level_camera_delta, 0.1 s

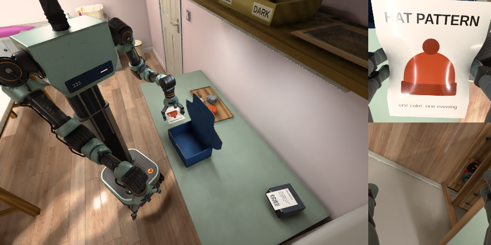R -187 824 280, 0 100 0, 61 0 79, 126, tips 0 -75 146, 12 74 147, -12 74 147. L -84 783 797, 8 99 -11, -92 3 -39, 96, tips 0 57 145, 12 -56 146, -12 -55 146. Base. Camera 925, -2 73 68, 100 2 0

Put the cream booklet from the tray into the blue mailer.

R500500500500500500500 L520491457495496500497t500498500i500501500m500501500 B500500500
